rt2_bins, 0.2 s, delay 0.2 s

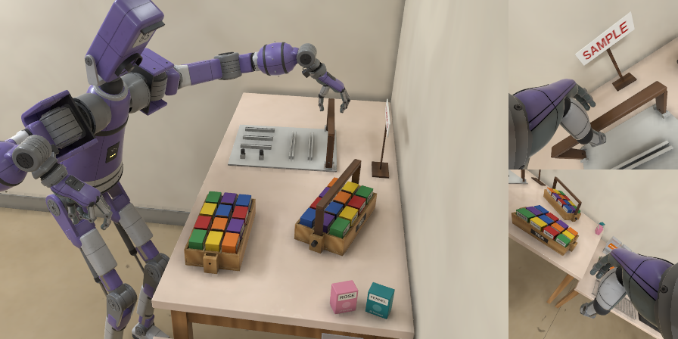R 338 -358 222, 0 0 -100, 92 39 0, 62, tips 15 8 124, 24 85 125, 6 86 125, -10 41 66. L 523 647 178, 0 0 -100, -90 -44 0, 58, tips 15 -10 125, 21 -83 125, 4 -84 125, -12 -84 122. Base. Camera 1286 -1064 1064, -46 71 -53, 84 54 0

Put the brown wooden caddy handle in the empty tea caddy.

0 128 128 128 128 128 128 89 128 128 128 128 128 128 128 128 128 128 128 128 128 128 117 128 128 128 171 128 125 128 128 134 128 128 133 128 128 134 128 128 128 128
